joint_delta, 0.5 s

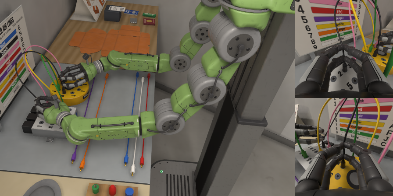R joints 0 3 7 78 88 -41 18, 663 -57 114, 81 56 -15, 58 -82 4, 0, tips 18 -4 147, 18 7 148, -18 5 148, -18 -6 148. L joints 8 13 9 63 98 -56 14, 702 102 116, 76 -64 -15, -65 -76 -3, 0, tips 18 5 147, 18 -5 148, -18 -7 148, -18 7 148. Torso joints 788. Base. Camera 306 866 839, -2 -76 -64, -99 -5 9

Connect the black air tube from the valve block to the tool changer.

R501499502501495492507516t500488499i500508498m500511498r500489498 L501497502503496498505514t500509500i500490498m500491498r500510498 B500500500
